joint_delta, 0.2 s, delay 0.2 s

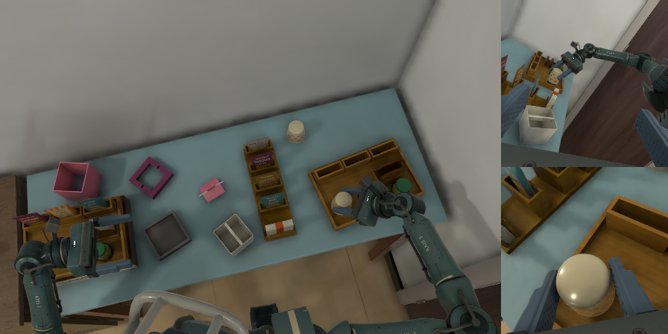R joints 91 101 -111 102 -48 49 -76, 382 -435 68, 43 56 -71, 79 -61 0, 50. L joints 22 30 0 123 -65 79 -19, 356 103 288, -3 -100 -7, -95 1 32, 110. Torso joints 398. Base. Camera 89 -195 1236, 36 -1 -93, -23 -97 -7

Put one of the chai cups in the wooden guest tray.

R493491485492513484480498 B500500500
